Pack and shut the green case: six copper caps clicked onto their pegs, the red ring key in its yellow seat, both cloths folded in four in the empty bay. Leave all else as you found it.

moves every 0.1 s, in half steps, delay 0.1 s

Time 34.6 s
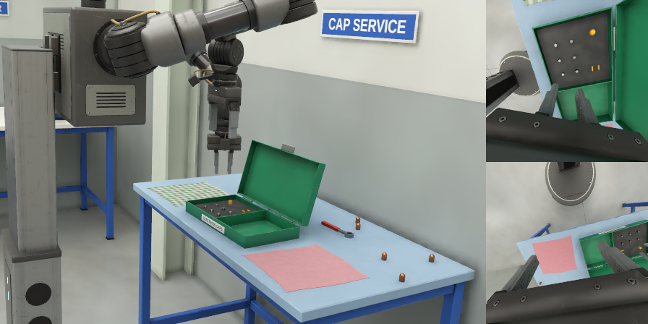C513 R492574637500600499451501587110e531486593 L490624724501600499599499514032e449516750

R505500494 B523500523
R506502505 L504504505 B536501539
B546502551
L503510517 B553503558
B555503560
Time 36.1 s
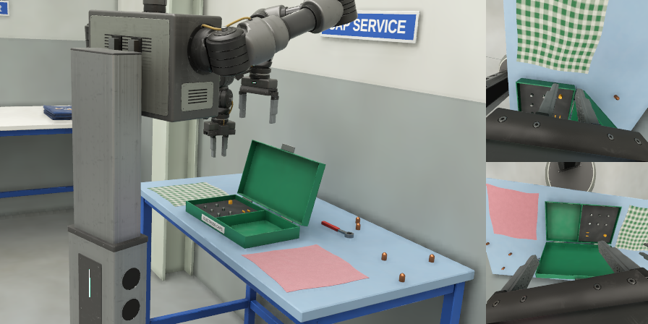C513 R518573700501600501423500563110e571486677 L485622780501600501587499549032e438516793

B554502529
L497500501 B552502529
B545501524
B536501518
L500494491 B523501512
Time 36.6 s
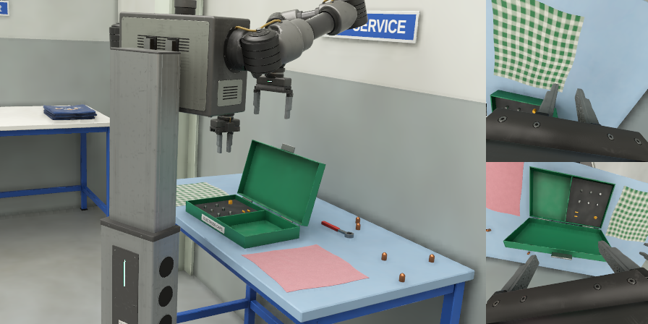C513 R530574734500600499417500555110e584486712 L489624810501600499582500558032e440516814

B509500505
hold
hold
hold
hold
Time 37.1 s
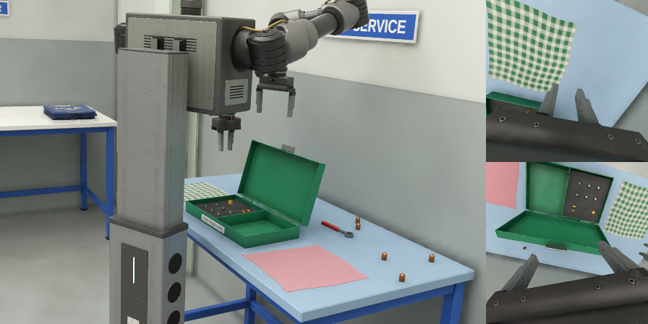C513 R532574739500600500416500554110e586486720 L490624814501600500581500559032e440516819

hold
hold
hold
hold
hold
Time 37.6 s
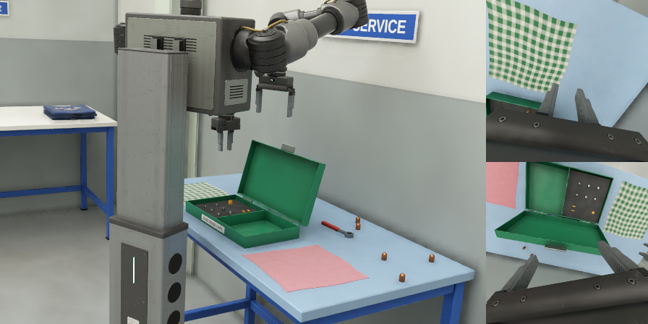C513 R532574740500600500415500553110e586486720 L489624815501600500580500560032e440516818

L498500499
R505504503500502500460 L506504501498500499506
R525518504500506500460e512496486 L529512492495496497500
R548532502500514500460e524504474 L556520484490492493500
R567542496500526500460e542524463 L578532475486486488500
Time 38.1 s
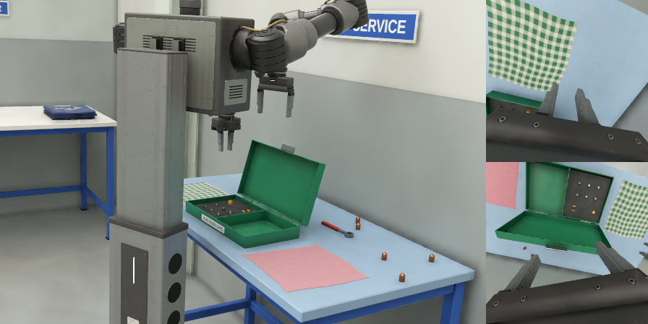C513 R533575740500600500416500555094e587486719 L491625814502600498580500560037e441518818

R575550489500536500460e548538459 L592544469483482485500
R576552483500540500472e547528452 L596552466480480483500
R574552477500540500500e544522449 L597552464481482481500
R569550470500540500500e547532443 L593552462481482479500
R567548465500540500500e547540439 L593548460482480477500
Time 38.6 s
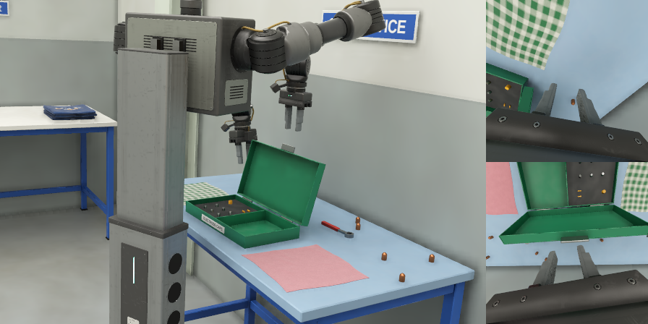C513 R551587737500600499435500576038e597492708 L513635807515598485571501571038e451532813

R567548458500540500500e544542435 L595546454482480477500
R567548453500540500500e543544430 L598542454482480477500
R566546451500540500500e542550423 L595542454483482476500
R566546451500540500500 L586546459485482477500
R564544450500540500500 L564546468491486482500
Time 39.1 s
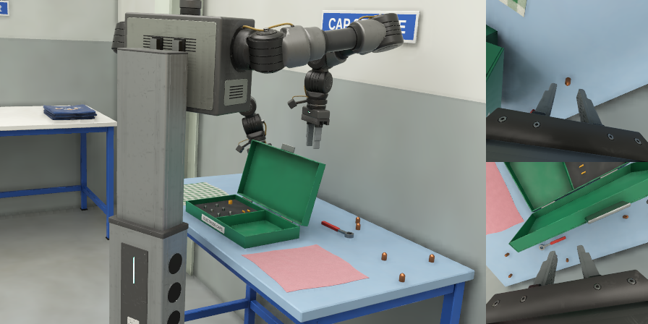C513 R567599727499600499465500594038e609503691 L536647796535590474558501581038e460549803

R560544448501542498500 L542542479495490488500
R560542445501540498500 L520526492
R561542446500540500500
R561540446500540500500
R561540446500540500500
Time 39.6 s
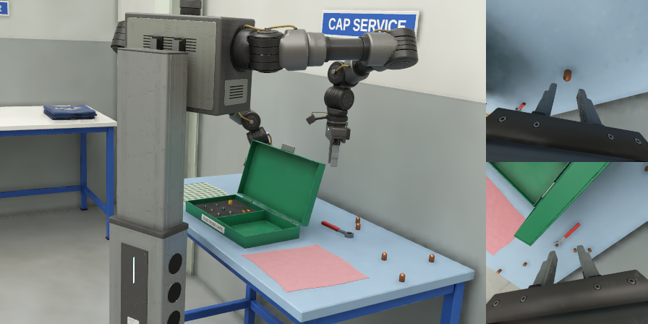C513 R583610714499600500499500600038e615513670 L546655791545585472552500585038e465559794

R561540446501540498500e503520425
R563540442500540500500e499516428
R560540443500540500500e496522428 Le500500500
R562540444500540500500e493530427
R562538444501540498500
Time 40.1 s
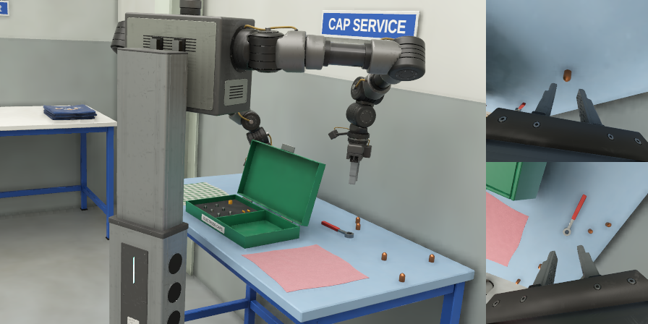C513 R599621700498600500534500594038e615518651 L546655791545585472552500585038e465559795

R562536444501540498500
R562536444499540497500
R564536445498540499500
R566536446500540500500
R566536446500540500500
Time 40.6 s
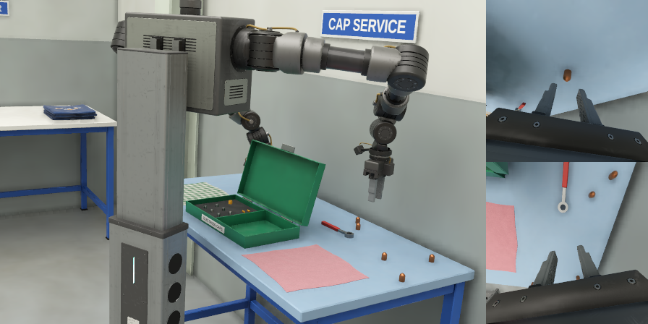C513 R615630686499600500564500577038e613523638 L546655791545585472552500585038e465559795

R566536446501540498500
R566536446501540498500
R566536446501540498500
R566536446498540499500
R565538448498540499500
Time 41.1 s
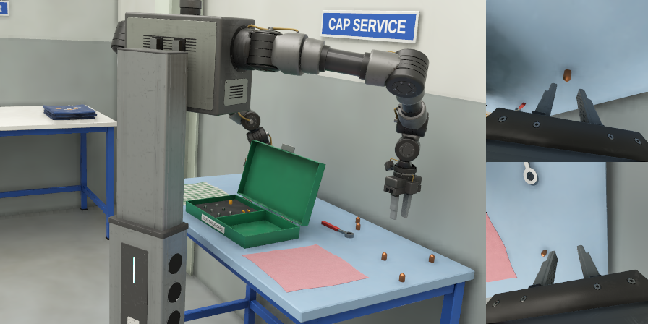C513 R631640672499600501586500550038e612527633 L546655791545585472552500585038e465559795

R565538448498540499500
R565540448501540498500
R560542452501534498500
R550546458501522498500
R538544470
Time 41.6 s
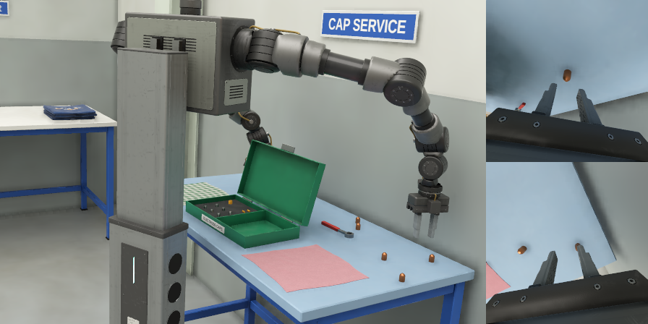C513 R647650660500600500598500519038e612533637 L546655791545585472552500585038e465559795

R522528484498502499500
hold
L498500499
hold
hold
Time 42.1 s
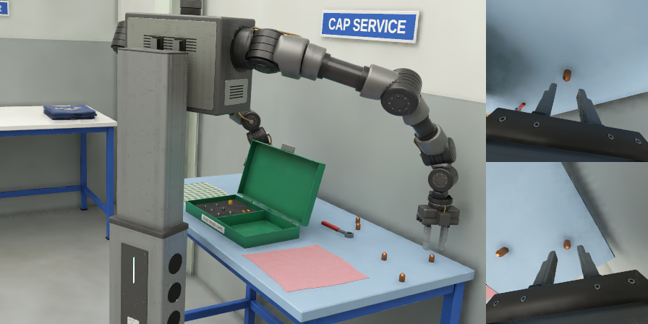C513 R653656656500600500599500515038e612539642 L546655791545585472552500585038e465559795

hold
R501518503500500500492
R501536503
R501546503
R502542501
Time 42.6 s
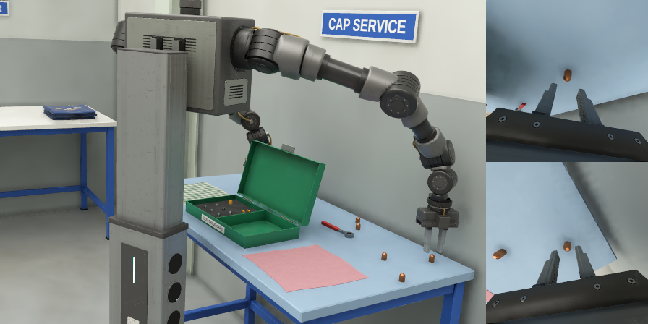C513 R652659656500600500599500515030e611542644 L546655791545585472552500585038e465559795

R500526500
R498510499
hold
R500498500501500498470
R500498500
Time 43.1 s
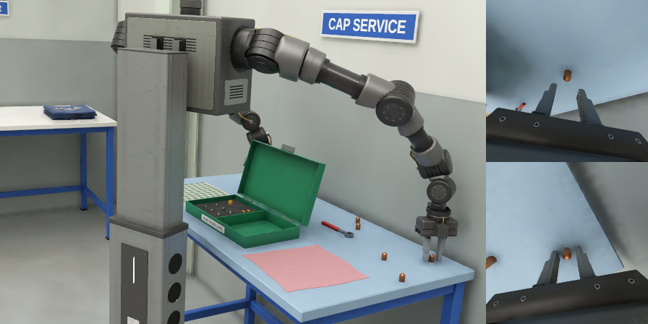C513 R653665656500600500599500515030e610548647 L546655791545585472552500585038e465559795

R500500500500500500500
hold
R497496501
R488474501500498500500
R475448501500494500500
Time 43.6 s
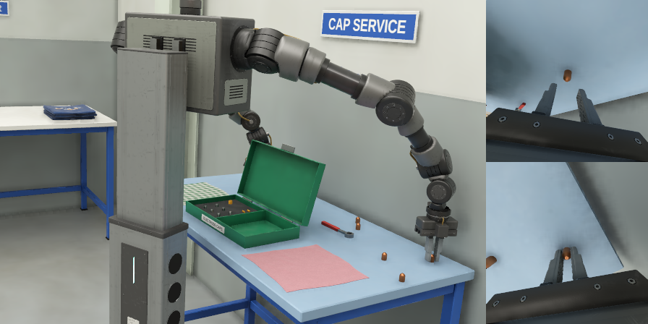C513 R653665656500600500599500515015e610547647 L546655791545585472552500585038e465559795

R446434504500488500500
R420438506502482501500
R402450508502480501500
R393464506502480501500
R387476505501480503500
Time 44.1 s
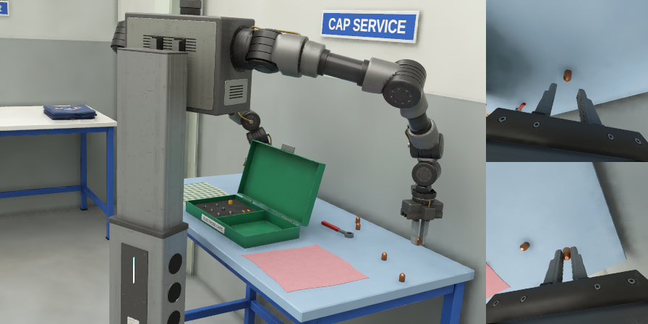C513 R638651657501600500597499526015e610532631 L546655791545585472552500585038e465559795

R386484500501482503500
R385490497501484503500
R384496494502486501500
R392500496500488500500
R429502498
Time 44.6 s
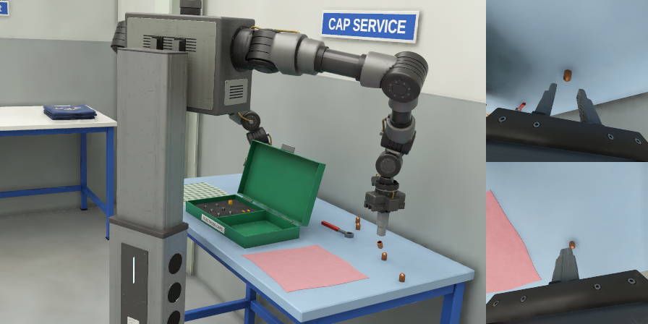C513 R610647657500600501592499540000e607527619 L546655791545585472552500585038e465559795

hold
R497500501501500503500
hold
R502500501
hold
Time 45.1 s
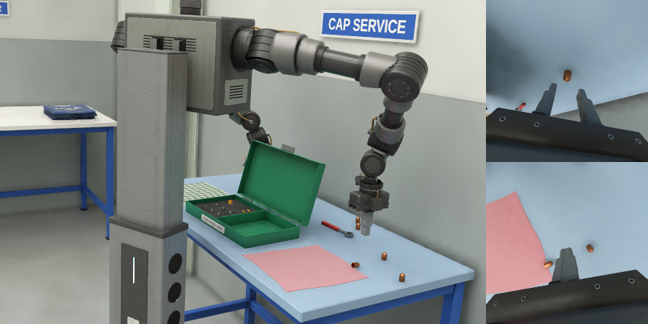C513 R601648657499600501590500543000e606528619 L546655791545585472552500585038e465559795

R498498499500500500532
R499492497496508498500
R500486496493516496500
R499486488487526495500
R494492481482532495500
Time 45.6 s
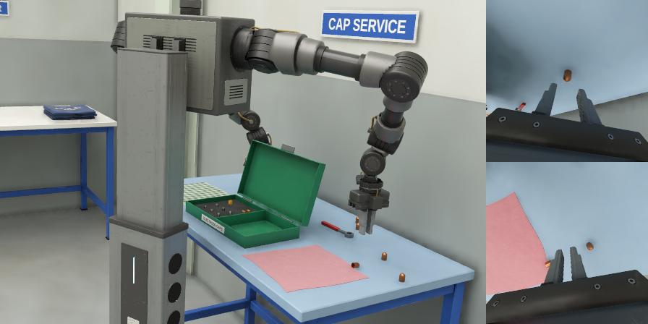C513 R601646656500600499593500538021e606527619 L546655791545585472552500585038e465559795

R491500478480536494500
R491506478480536494500
R492508476479536496500
R491510478479534498500
R489510478478534500500
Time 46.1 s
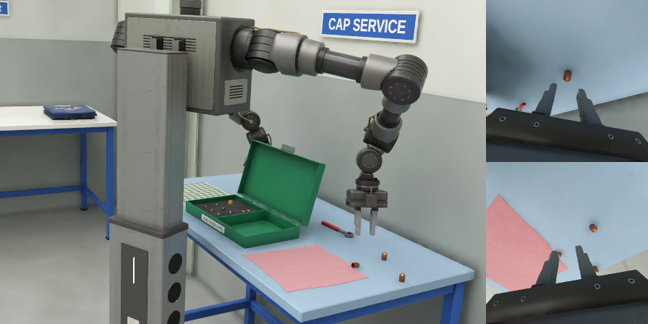C513 R600646651502599483600500509032e608530624 L546655791545585472552500585038e465559795

R487508478479536502500
R485504477479536502500
R485502477478534504500
R487502478478532504500
R490502475477534506500
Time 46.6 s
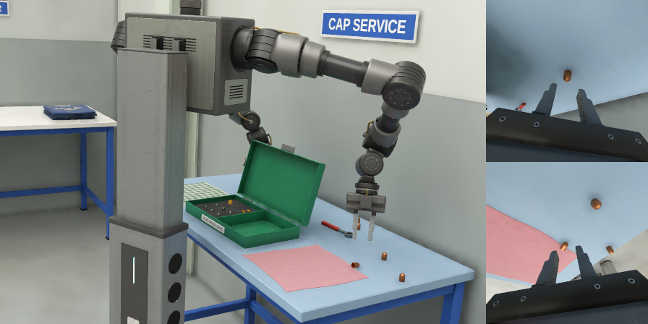C513 R597648646492594466598500479032e610535633 L546655791545585472552500585038e465559795

R492502476478534509500
R494504477478534509500
R495508479479532510500e504518536
R494510481478532511500
R496512487479532514500
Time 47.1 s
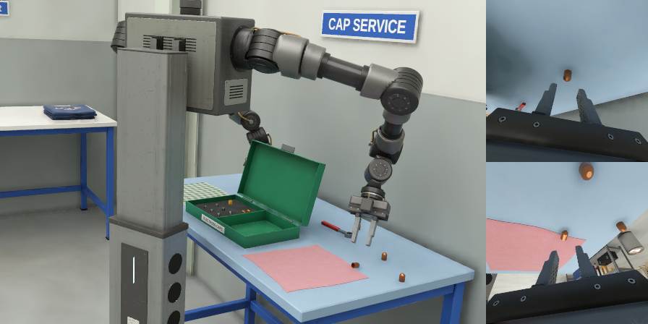C513 R595649640474585454587500452032e611539640 L546655791545585472552500585038e464559795

R495514488481534515500
R493516492481532515500
R492516494483532516500
R493516496486528515500
R496516498487522512500
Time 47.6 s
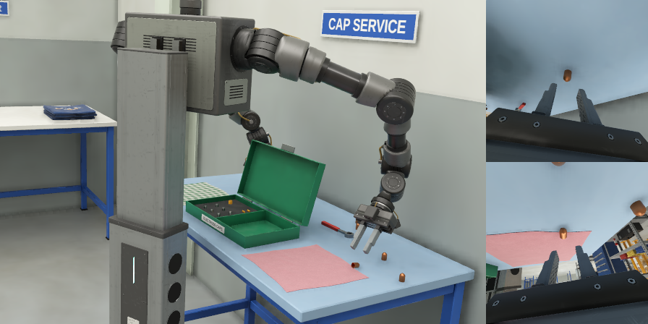C513 R593653637451572451571500429032e610548650 L546655791545585473552500585038e464559795

R497512501492512507500
hold
R498500499
hold
hold
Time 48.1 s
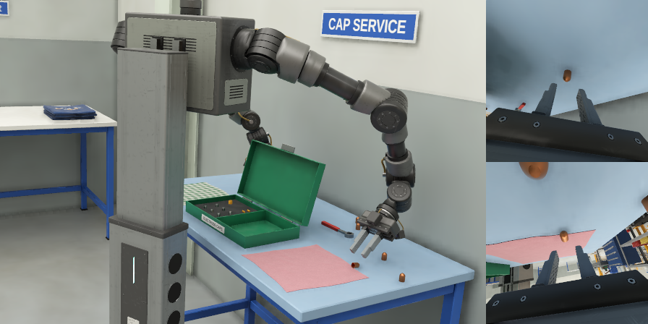C513 R593655637441566453563500422032e608554655 L546655791545585472552500585038e464559795

R500518500500506500496
R500536500500510500500
R501542498500510500500
R500534500
R500520500
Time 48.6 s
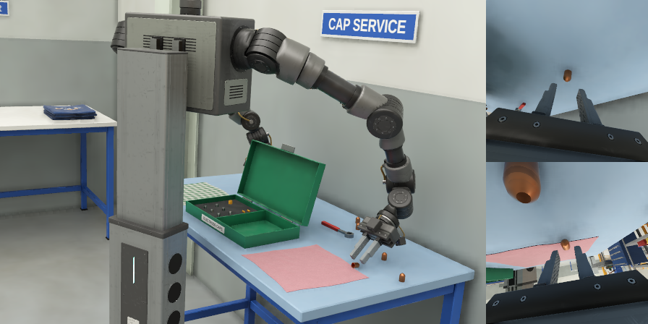C513 R593660637439566456559500419028e606560658 L546655791545585472552500585038e464559795

hold
hold
R500500500500498500472
hold
hold
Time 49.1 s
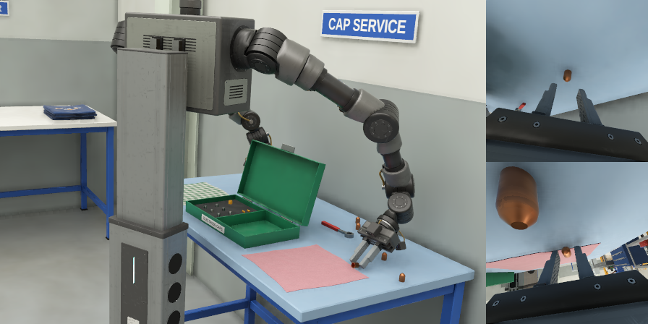C513 R593663637439566456558500419028e605562659 L546655791545585472552500585038e464559795

hold
hold
hold
hold
hold
R499480502
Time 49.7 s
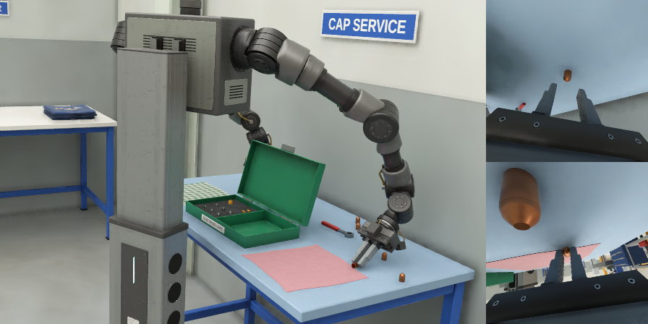C513 R593663637439566456559500419013e605562660 L546655791545585472552500585038e465559795

R501462503501504498500
R502464505505514494500
R501484507508526488500
R501496507511534483500
R503498508510536480500
